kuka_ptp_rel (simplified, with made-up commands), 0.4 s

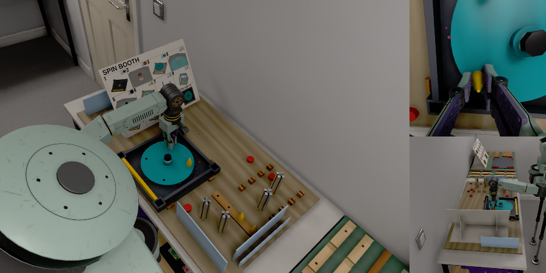R joints -93 102 80 97 77 98 78, 601 352 63, 1 1 -100, -99 -10 -1, 18. Torso joints 611. Base. Camera 108 -318 1023, 48 47 -74, 77 -63 9

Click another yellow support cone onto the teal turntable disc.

PTP_REL {A1 0.09, A2 -0.45, A3 0.55, A4 0.11, A5 0.34, A6 -0.27, A7 0.00}
GRIP(9.2)
